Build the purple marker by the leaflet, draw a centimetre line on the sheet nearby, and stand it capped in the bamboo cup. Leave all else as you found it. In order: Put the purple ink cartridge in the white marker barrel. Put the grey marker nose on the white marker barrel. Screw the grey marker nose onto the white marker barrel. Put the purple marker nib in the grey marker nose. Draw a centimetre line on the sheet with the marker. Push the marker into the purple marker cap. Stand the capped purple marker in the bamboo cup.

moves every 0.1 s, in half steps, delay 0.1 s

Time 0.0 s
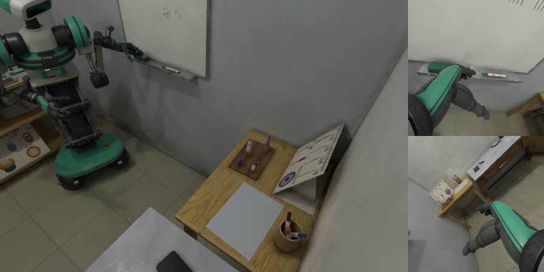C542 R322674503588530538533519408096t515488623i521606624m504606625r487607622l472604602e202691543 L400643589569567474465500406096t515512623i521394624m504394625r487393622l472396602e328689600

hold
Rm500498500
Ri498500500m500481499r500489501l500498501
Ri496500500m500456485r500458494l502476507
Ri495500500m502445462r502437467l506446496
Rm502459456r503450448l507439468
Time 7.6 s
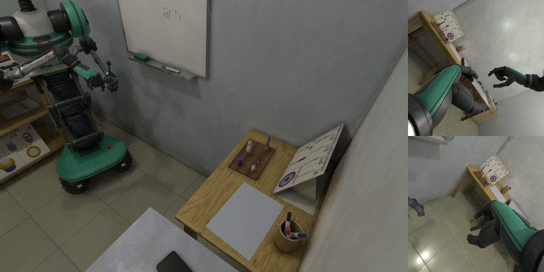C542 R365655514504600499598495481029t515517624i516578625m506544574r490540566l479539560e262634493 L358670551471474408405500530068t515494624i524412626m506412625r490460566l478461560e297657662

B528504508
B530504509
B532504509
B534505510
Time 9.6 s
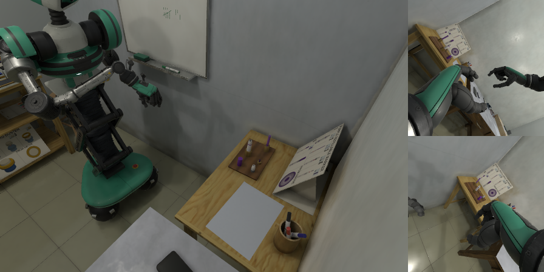C542 R445655477505600499600495499029t515517624i516578625m506544574r490540566l479539560e347634438 L431670512488474404401500513068t515494624i524412626m506412625r490460566l478461560e352657611

B552508515
B552507515
B552507516
B552507515
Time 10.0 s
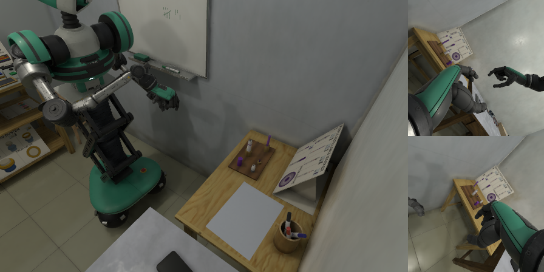C542 R466655470505600500600495503029t515517624i516578625m506544574r490540566l479539560e369634427 L451670505492474404400500508068t515494624i524412626m506412625r490460566l478461560e367657599

B551508515
B551508515
B550508515
B550507514
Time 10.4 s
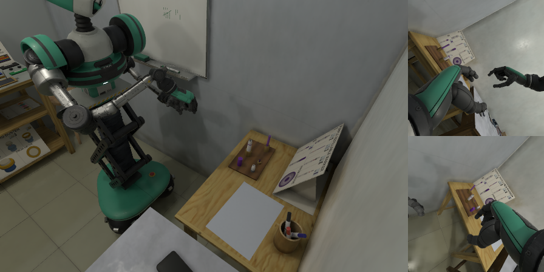C542 R487655464505600500600495508029t515517624i516578625m506544574r490540566l479539560e392634417 L470670498496474404400500504068t515494624i524412626m506412625r490460566l478461560e382657589

B549507514
B548507514
B547507514
B546506514
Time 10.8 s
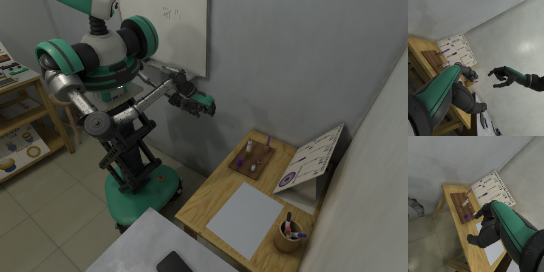C542 R506655459505600500599495512029t515517624i516578625m506544574r490540566l479539560e414634408 L488670493500474403400500500068t515494624i524412626m506412625r490460566l478461560e397657580

B545506513
B543507513
B542507512
B541506512
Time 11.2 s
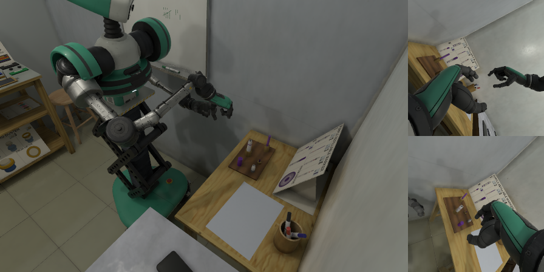C542 R525655455505600500599495515029t515517624i516578625m506544574r490540566l479539560e434634401 L505670488504474404400500496068t515494624i524412626m506412625r490460566l478461560e411657572

B539505511
B537505511
B536505511
B534505510
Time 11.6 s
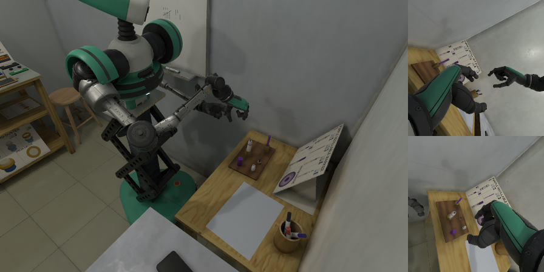C542 R540655453505600500598495519029t515517624i516578625m506544574r490540566l479539560e452634396 L520670485507474404400500493068t515494624i524412626m506412625r490460566l478461560e423657566

B532505509
B530504509
B528504508
B525503507
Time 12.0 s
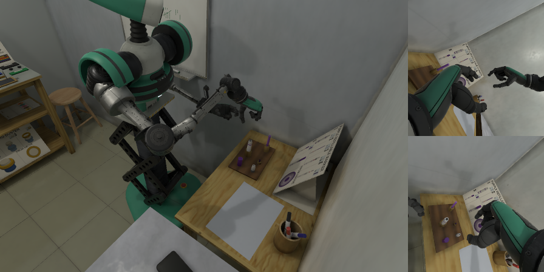C542 R553655451504600500598496521029t515517624i516578625m506544574r490540566l479539560e466634392 L532670483509474404400500490068t515494624i524412626m506412625r490460566l478461560e433657561

B523503507
B521503507
B519503506
B517502504
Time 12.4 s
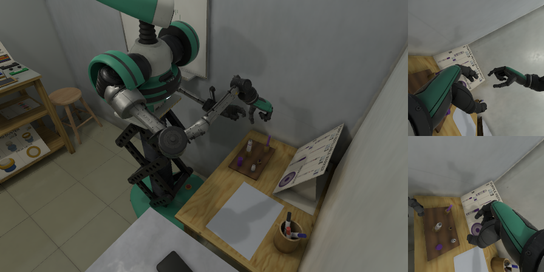C542 R562655450504600501597495523029t515517624i516578625m506544574r490540566l479539560e476634389 L541670482511474404401500488068t515494624i524412626m506412625r490460566l478461560e440657558

B514502504
B512502503
B509501503
B507501502
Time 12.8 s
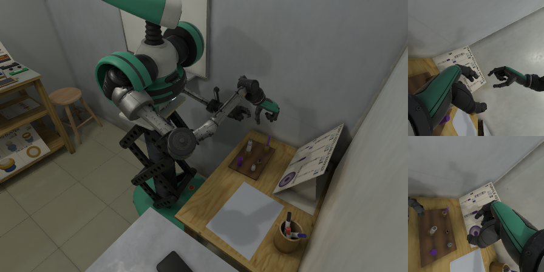C542 R567655450504600501597496524029t515517624i516578625m506544574r490540566l479539560e482634388 L546670481512474404401500487068t515494624i524412626m506412625r490460566l478461560e444657556

B504501502
hold
hold
hold
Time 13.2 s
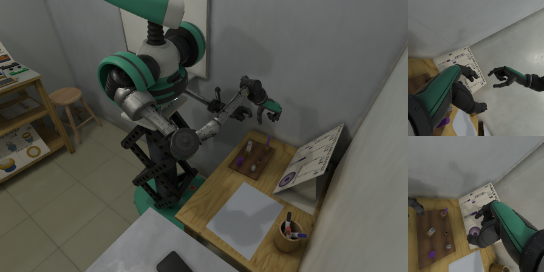C542 R569655450504600501597496524029t515517624i516578625m506544574r490540566l479539560e483634388 L547670481512474404401500487068t515494624i524412626m506412625r490460566l478461560e445657556

R508514514501500502500 L504512499503498500500e508502504
R521532531502500503500 L512528499507496502500e516506508
R535554549504500505500 L522546499512494503500e524510509
R542568561505500504500 L524560499515492503500e526514501
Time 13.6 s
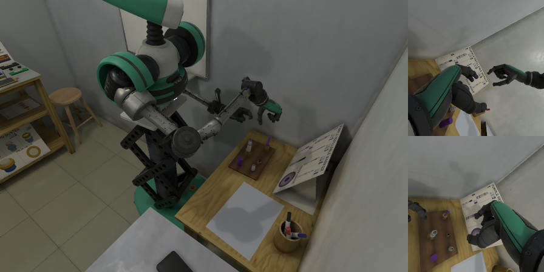C542 R572661455502600502597497524029t515517624i516578625m506544574r490540566l479539560e486635393 L549675481515478404401500485068t515494624i524412626m506412625r490460566l478461560e448658557

R542578568 L529568498520492503500e523518487
R542582568500498500500e525502566 L528574497521492504500e520520480
R540582565e530482560 L526570498521492504500
R541576557499500496500e534468555 L520562497518492504500
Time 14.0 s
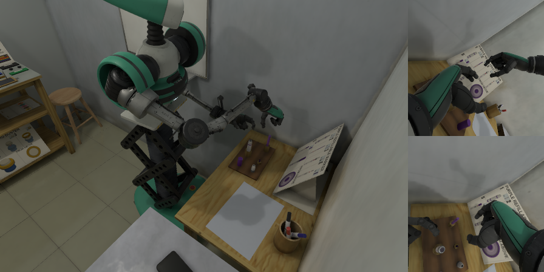C542 R581678470500600503597499525029t515517624i516578625m506544574r490540566l479539560e492635407 L555691480521492403402500479068t515494624i524412626m506412625r490460566l478461560e452662554

R536560543497502492500e526470548 L516548498515494503500
R526542528497502492500e517480539 L512534499510496503500
R514520515e509490521 L506516501506498501500
R505506504
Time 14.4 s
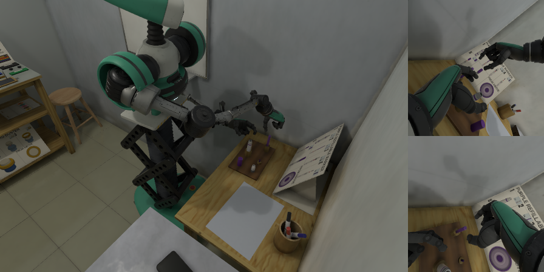C542 R587688476503600501597496524029t515517624i516578625m506544574r490540566l479539560e496630415 L558699480524499403403500476068t515494624i524412626m506412625r490460566l478461560e454664551

hold
hold
hold
hold
R500518503t500506500i500495500 L504518489t500495500i500504500m500505500
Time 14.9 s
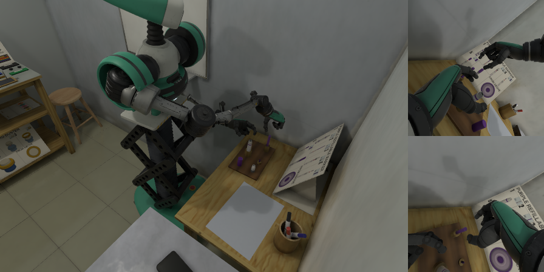C542 R587688476504600501597496524029t515517624i516578625m506544574r490540566l479539560e496630415 L558699480525500403403500475068t515494624i524412626m506412625r490460566l478461560e454664551

R501536504 L509538478
R501546504499498498500 L513546470t500495500i500504500m500505500
R502544503t500504500i500495500 L512544466t500495500i500505500m501505500
R500540503t500503500 L509530463m501505500
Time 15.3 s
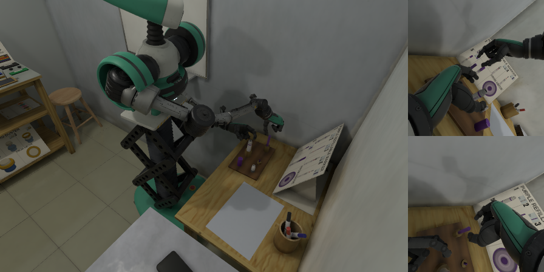C542 R587695477505600501597495525021t515522624i516573625m506544574r490540566l479539560e495633419 L560706476525500403403500475058t515489624i524416626m506417625r490460566l478461560e459668544

R498532501t500503500i500496500 L509516466t500496500i500505500m500505500
R499518498t500504500i500495500 L504506479t500496500i500505500m500505500
Ri499495500 Lt500496500i500505500m500505500
Rt499504500i499495500 L500500500t500496500i500505500m500505500
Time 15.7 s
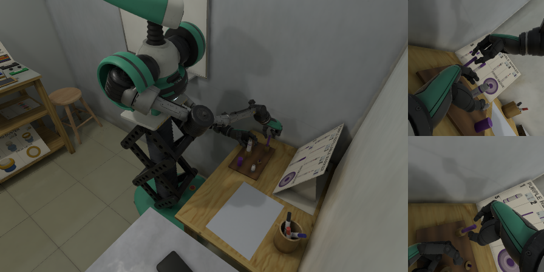C542 R587700477505600501597495525014t515526624i516567625m506544574r490540566l479539560e494635421 L561709470525500403403500475046t515484624i524422626m506424625r490460566l478461560e461669540

Rt500504500i500495500 Lt500496500i500506500m500505500
Rt500504500i501495500 Lt500496500i500506500m500505500
Rt500504500i501494500 Lt500496500i500506500m500505500
Rt500504500i500495500 Lt500496500i500506500m500505500
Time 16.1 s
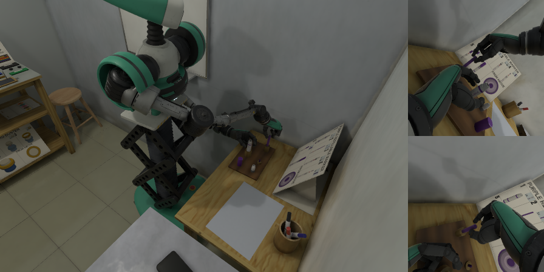C542 R587700477505600501597495525007t515531624i516561626m506544574r490540566l479539560e494635421 L561709470525500403403500475035t515480624i524430626m506430625r490460566l478461560e461669541

Rt500504500i500495500 Lt500496500i500506500m500505500
Rt500504500i500494500 Lt500496500i500506500m500505500
Rt500502499i501497499 Lt499495500i500506500m500505500
Rt500506498i501493497m500500498r500500498l500500499 Lt499495500i500506500m500505500
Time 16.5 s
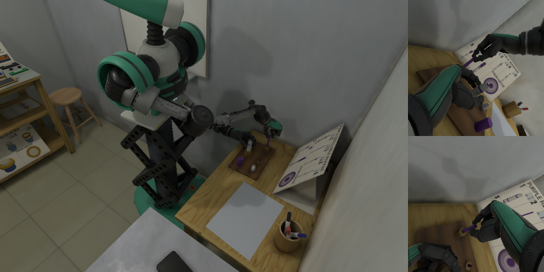C542 R587700477505600501597495525002t515533625i516557627m506544574r490540566l479539560e494635421 L561709470525500403403500475023t516475624i524437626m506436625r490460566l478461560e461669541

Rt501511496i502490495m500500497r500500497l501500497 Lt500495500i500506500m500505500
Rt501512496i502489496m500500497 Lt500499500i500501500m500506500
Rm500500497r500500497l501501497 Lt500495499i499503499m500502499
Rm500500497r500500497 Lt501490497i499504498m500503498r500500498l501500498
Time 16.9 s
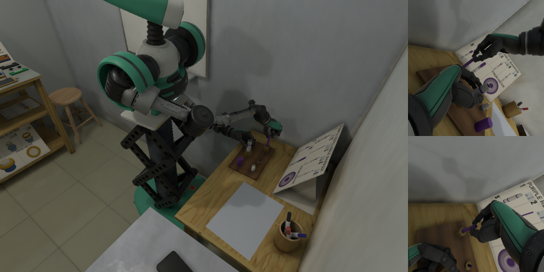C542 R587700477505600501597495525000t515535624i516556625m506544571r490540563l479539557e494635421 L561709470525500403403500475018t515474625i524441626m507440627r490460566l478461560e461669541

Rm500500497l500500498 Lt501486496i499506498m499504497r500500497
Rt501510497m500500497r500500497l500500498 Lm499505497r500500497l501500497
Lt501487497i499508498m499507497r500500497
R500496500m500500497r500500497l500501498 Lt501488497r500500497l501500497
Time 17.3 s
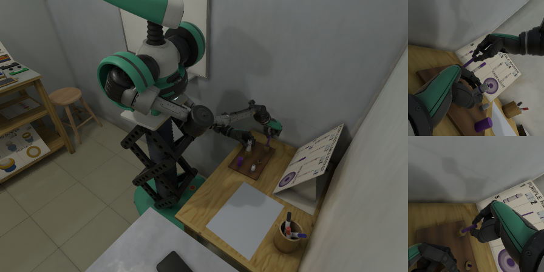C542 R587700477505600501597495525000t515535624i517556625m506544568r491540560l479540554e494635421 L561709470525500403403500475016t515471624i524440626m506440625r490460563l479461557e461669541

R500476500 Lr500500497
R500450500m500500497r499501498l500501498
R500426500 Lr500499497l500500498
R502410499e518454471
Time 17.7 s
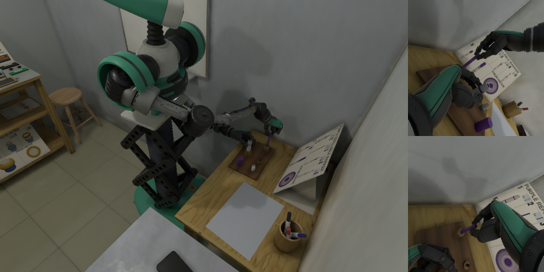C542 R587694477505600501597495525001t515535624i517556625m506544564r490541557l479541552e495632417 L561709470525500403403500475016t515472624i524441626m506440625r490460560l479461555e461669541

R497398500t502511497m500501498r500501499l500501499e522438466
R488396497e515444461 Lr500499498l500499498
R455422487e497472440
R421454475r500502499e478494419
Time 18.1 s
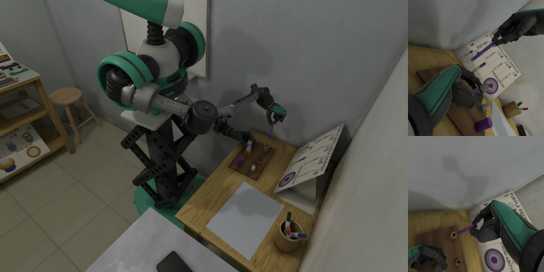C542 R585674477505600501597495525001t515535624i517556625m506545562r490542556l478542551e498623408 L561709470525500403403500475016t515472624i524441626m506440625r490459557l479460552e461669541

R399482466501502502500e466508413 Lr499499499l500499499
R399496466e462512421
R421512475
R448520484
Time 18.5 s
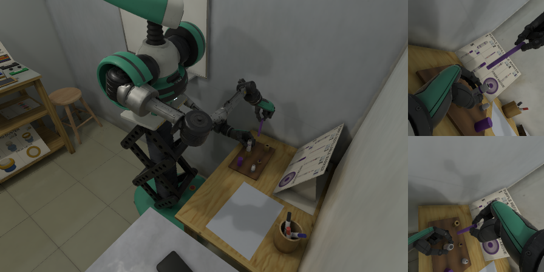C542 R566670470506600501597494524001t515535624i517556626m506545562r490543556l478542551e490625392 L561709470525500403403500475016t515472624i524441626m506440625r490458556l478459551e461669541

R475516494
R492506499498500501500
R499502498
hold
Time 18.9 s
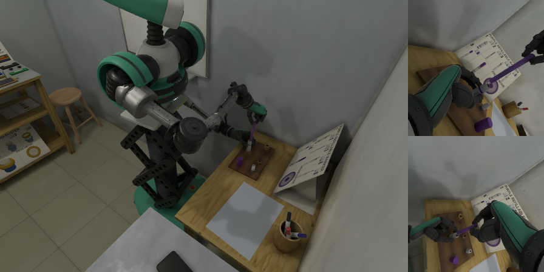C542 R561672469505600501597495524001t515535624i517556626m506545562r490543556l478542551e489626390 L561709470525500403403500475016t515472624i524441626m506440625r490458556l478459551e461669541

hold
hold
R490506500499500496500
R482510499500500493500
R484508499501500494500
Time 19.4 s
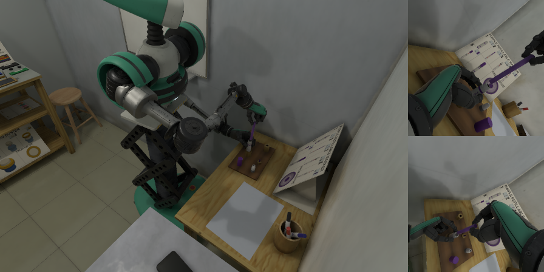C542 R560673469507600500597493524001t516535624i517556626m506545562r490543556l478542551e487627389 L561709470525500403403500475016t515472624i524441626m506440625r490458556l478459551e461669541

R494502499500500497500
hold
hold
hold
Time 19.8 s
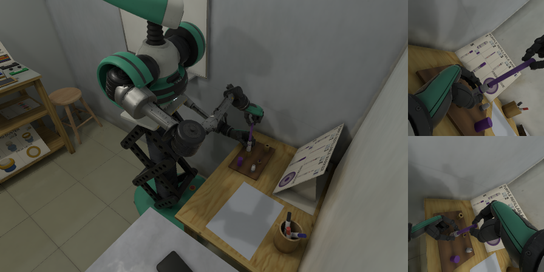C542 R559674469509600501597491524001t516535624i517556626m506545562r490543556l478542551e487627388 L561709470525500403403500475016t515472624i524441626m506440625r490458556l478459551e461669541

hold
Li498508497m500506498r500499500l500499500
R500502500
hold
R500504500
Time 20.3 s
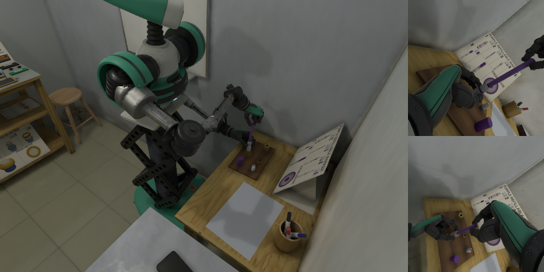C542 R559674469509600501597492524001t516535624i517556626m506545562r490543556l478542551e487628388 L561709470525500403403500475016t515472624i524441626m506440626r490457556l478458551e461669541

hold
R499504498
hold
R500504500
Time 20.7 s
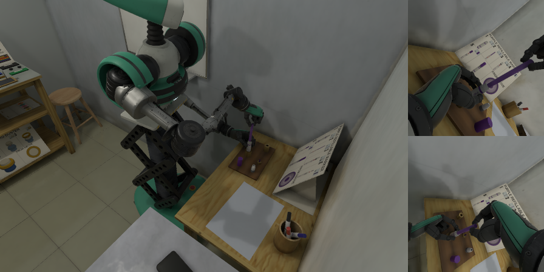C542 R558675468509600501597492524001t516535624i517556626m506545562r490543556l478542551e487628388 L561709470525500403403500475016t515472624i524441626m506440626r490457556l478458551e461669541

R500504500
R500506500
R500508500
R500506500
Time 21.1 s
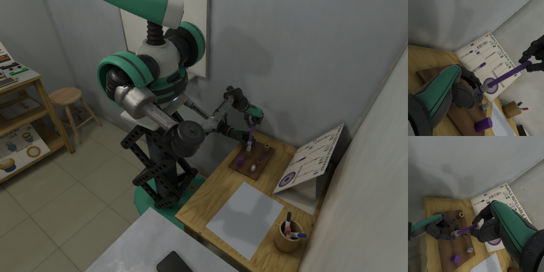C542 R559676468509600500597492524001t516535624i517556626m506545562r490543556l478542551e487629388 L561709470525500403403500475016t515472624i524441626m506440626r490457556l478458551e461669541

R500502500
hold
hold
R500524500
R501550502
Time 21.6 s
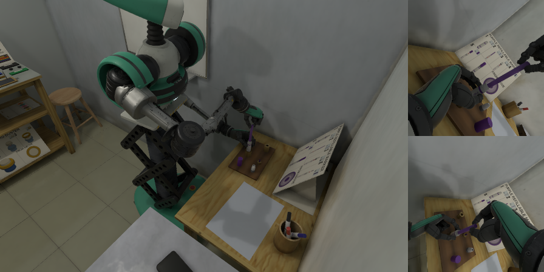C542 R559678468509600500597492524001t516535624i517556626m506545562r490543556l478542551e486629388 L561709470525500403403500475016t515472624i524441626m506440626r490457556l478458551e461669541

R501568502e493524510
R503570500500500497500e493524510
R503564500
R500556503
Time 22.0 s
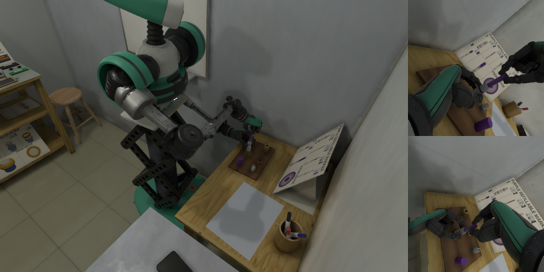C542 R559693469509600501597491524001t516535624i517556626m506545562r490543556l478542551e485635391 L561709470525500403403500475016t515472624i524441626m506440626r490457556l478458551e461669541

R501542502
R500530500
R502514499
R500504500t503510497
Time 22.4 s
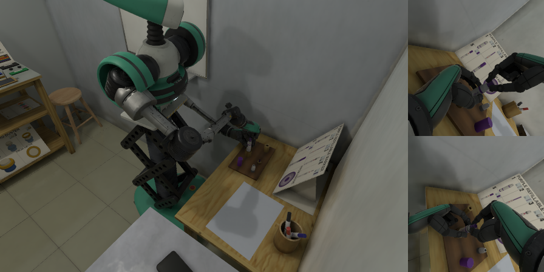C542 R559699469510600501597491524001t516535624i517556626m506545562r490543556l478542551e484638392 L561709470525500403403500475016t515472624i524441626m506440626r490457556l478458551e461669541

hold
hold
Rt500505498i500494498
R500498500t499500500i500501500
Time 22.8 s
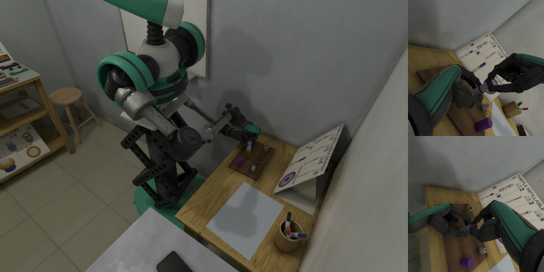C542 R559699469510600501597490524001t517534624i516556625m506545562r490543556l478542551e484638392 L561709470525500403403500475016t515472624i524441626m506440626r490457556l478458551e461669541

Rt499499500
R500496500t499499500i500502500
R500486500t500498500i500502500
R502476496t500497500i500503500
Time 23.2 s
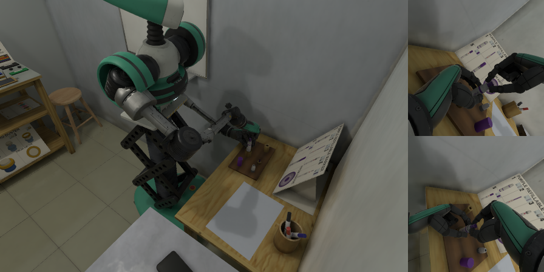C542 R559698469510600501597490524005t516532624i516559626m506545562r490543556l478542551e484638392 L561709470525500403403500475016t515472624i524441626m506440626r490457556l478458551e461669541

R503476475498494501500t500492500i499509500m500499504r500498504l501498502
R505486451500490503500t500487500i499514500l500499503
R509496436501486504500t500484500i499517500m500499508r500498507l501498506e488470454
R511504429501484504500t499487500i499514500m500500505l500499504e486468455
